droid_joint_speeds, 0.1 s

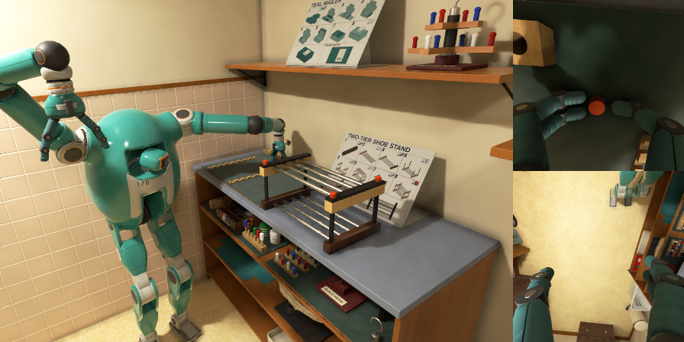R joints -10 146 39 83 -39 98 114, 400 -309 1252, 0 0 -100, -1 100 0, 126, tips 0 -75 146, 12 74 147, -12 74 147. L joints 77 62 131 69 91 77 -127, 138 766 848, 0 1 -100, 98 -18 0, 32, tips 0 26 129, 12 -24 130, -12 -24 130. Torso joints 470. Base. Camera 1345 -519 1485, -69 63 -36, 69 73 -4

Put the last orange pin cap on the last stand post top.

[0.00, 0.00, 0.00, 0.00, 0.00, 0.00, 0.00, 0.00, 0.000, 0.000, 0.000, 0.000, 0.000, 0.000, 0.000, 0.000, 0.000, 0.03, -0.01, -0.03, 0.03, -0.01, 0.01, -0.01, 0.81, 0.000, -0.023, -0.003, 0.000, 0.021, 0.000, 0.000, 0.021, 0.000, 0.000, 0.000, 0.000, 0.00]
